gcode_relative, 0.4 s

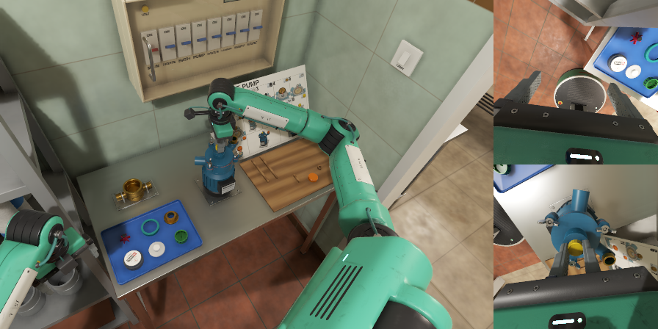R 609 -377 231, 0 0 -100, 85 -53 0, 23. L 608 156 205, 0 0 -100, 0 -100 0, 110. Base. Camera 155 158 996, 34 -54 -77, -78 -62 9

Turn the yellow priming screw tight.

T1 G91 G1 X0.2 Y-0.2 Z0.3 A0.2 B-0.1 C0.9 S37.8
